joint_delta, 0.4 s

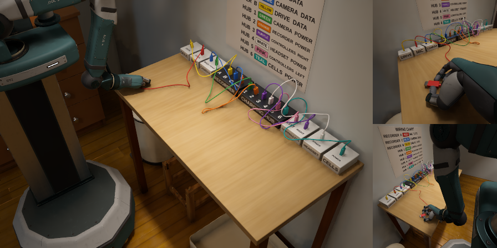R joints -87 78 126 -84 64, 45 436 -2, -51 59 -62, 75 66 1, 6, tips 18 32 106, 18 62 107, 6 43 64. Torso joints 699. Base. Camera 1197 -62 897, -62 38 -68, 56 83 -5

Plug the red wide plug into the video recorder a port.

R499504496501506494t500506498i501495498m500500503 B500500500
